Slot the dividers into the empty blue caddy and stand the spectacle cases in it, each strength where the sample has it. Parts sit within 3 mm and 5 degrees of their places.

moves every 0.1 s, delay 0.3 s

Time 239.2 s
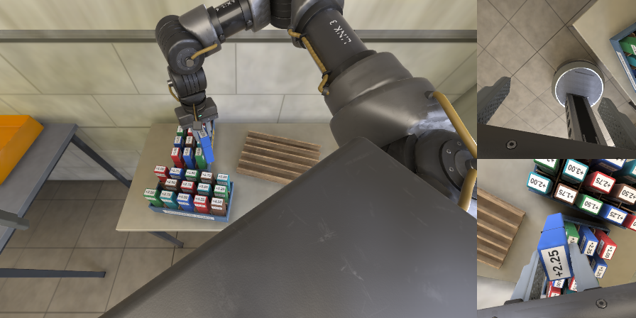C558 R464623346501600500417500444031e516530358 L378602264500600500582500557110e357514209 E465557

R443497476500464500500e447494460
R445500476500471501500
R452504479500481501500
R466509486500490500500
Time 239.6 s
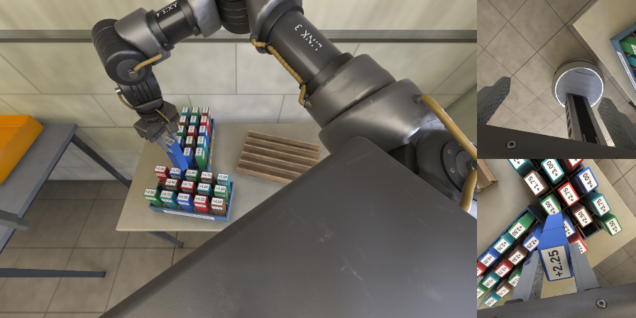C558 R436620334501600500468500405031e492528343 L378601264500600500582500557110e357514209 E465557

R480511492
R492507498
R499502500500500501500
hold
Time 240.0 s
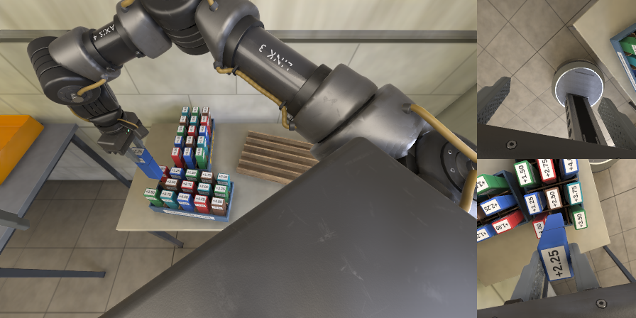C558 R422623328501600500486500401031e479532331 L378602264500600500582500557110e357514209 E465557

hold
R501511500
R501525500
R500541500
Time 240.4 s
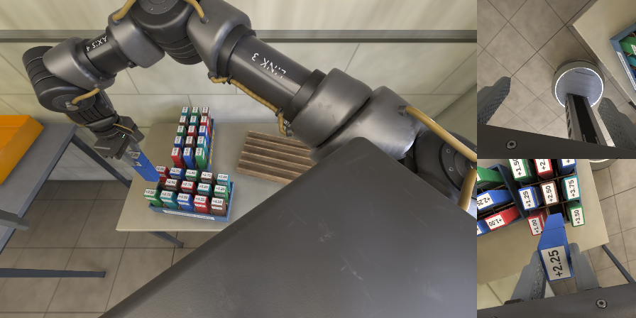C558 R420624327500600500486500401031e478532330 L378601264500600500582500557110e357514209 E465557

R500552501
R500559500
R501559500e495550496
R501552499e497549494
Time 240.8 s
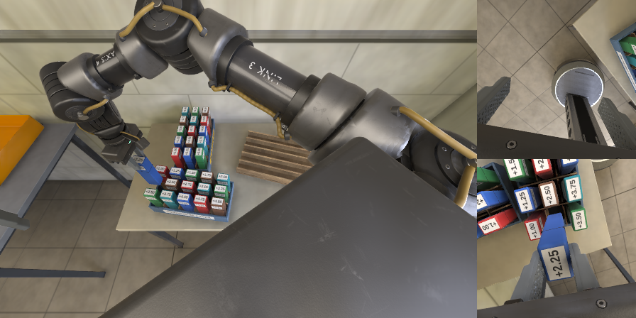C558 R420637327500600500486500401031e476543331 L378602264500600500582500557110e357514209 E465557

R501542499e498540493
R500529500
R500518500
R500508500
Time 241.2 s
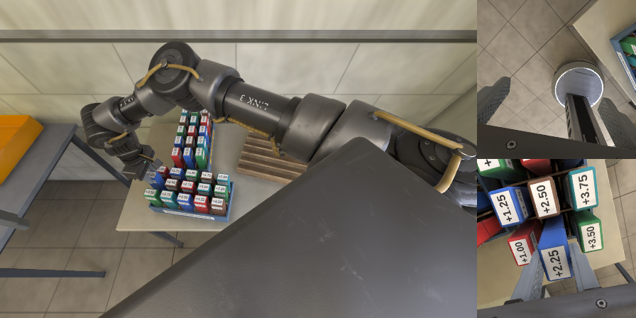C558 R420661327500600500486500401031e474563327 L378602264500600500582500557110e357515209 E465557

R501503500500500500510
R501501500500500500508
hold
R500500500
